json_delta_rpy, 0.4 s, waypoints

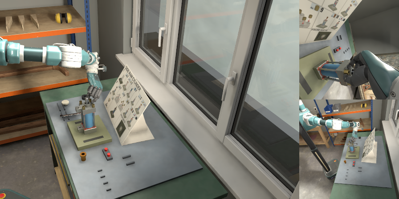R 423 -423 1001, -51 18 -84, -35 -94 1, 11, tips 15 28 124, 16 64 125, 6 43 69, -10 41 63, -22 40 56. Base. Camera -697 -1204 1920, 77 31 -56, 40 -91 6

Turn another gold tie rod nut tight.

{"arm": {"position": {"x": 1.5, "y": 1.9, "z": 0.4}, "rotation": {"roll": 0.2, "pitch": -0.3, "yaw": 17.6}, "thumb": {"thumb_x": -0.1, "thumb_y": 0.3, "thumb_z": 0.1}, "index": {"index_x": -0.1, "index_y": -0.3, "index_z": -0.1}, "middle": {"middle_x": -0.1, "middle_y": -0.3, "middle_z": 3.7}, "ring": {"ring_x": 0.0, "ring_y": 0.1, "ring_z": 2.3}, "little": {"little_x": 0.2, "little_y": -0.4, "little_z": 3.3}}, "base": {"forward": -0.1, "left": 0.0, "turn_left": 0.0}}
